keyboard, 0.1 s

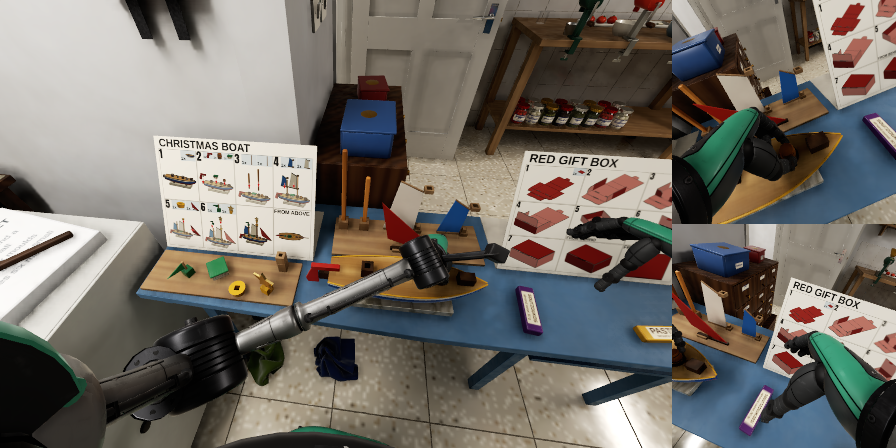R 473 434 319, -42 90 12, 11 -8 99, 96, tips 15 -12 123, 21 106 124, 4 106 125, -13 107 122, -28 104 102. L 227 516 343, 37 93 -2, -13 3 -99, 11, tips 16 -27 125, 16 -61 126, 7 -45 62, -10 -43 56, -22 -42 51. Base. Head 12 45. Camera 631, -1 73 68, 100 1 0

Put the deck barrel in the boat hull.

L> f2 x11
